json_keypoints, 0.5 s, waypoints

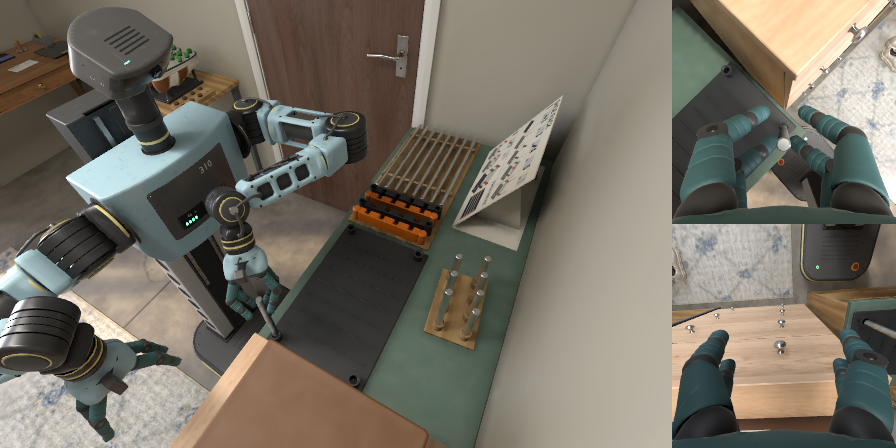R 302 -341 254, 0 0 -100, 0 100 0, 112, tips 19 -66 131, 19 66 131, -19 66 131, -19 -66 131. L 349 -105 205, 34 -31 -89, -68 -73 -1, 29, tips 19 22 131, 19 -23 131, -19 -13 129, -19 13 129. Base. Camera 707 -274 835, -41 52 -75, 83 55 -7
{"right": {"points": [302.1, -341.3, 374.5, 301.8, -407.2, 254.5, 301.8, -275.5, 254.5], "thumb": [18.6, -65.9, 131.1], "index": [18.6, 65.8, 131.2], "middle": [-18.6, 65.8, 131.2], "ring": [-18.6, -65.7, 131.2]}, "left": {"points": [308.2, -68.2, 311.8, 332.8, -123.1, 205.1, 366.1, -87.2, 205.6], "thumb": [18.6, 22.3, 131.3], "index": [18.6, -22.9, 130.8], "middle": [-18.6, -13.5, 128.8], "ring": [-18.6, 13.1, 128.7]}, "base": [0.0, 0.0, 0.000]}

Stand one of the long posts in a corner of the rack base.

{"right": {"points": [301.8, -340.7, 374.7, 301.7, -406.8, 254.8, 301.7, -275.1, 254.6], "thumb": [18.6, -65.8, 131.2], "index": [18.6, 65.7, 131.2], "middle": [-18.6, 65.7, 131.2]}, "left": {"points": [309.2, -68.5, 286.2, 332.5, -123.3, 179.1, 365.9, -87.2, 179.2], "index": [18.6, -23.1, 130.9], "middle": [-18.6, 3.0, 121.0], "ring": [-18.6, -3.2, 120.9]}, "base": [0.1, -0.1, 0.000]}
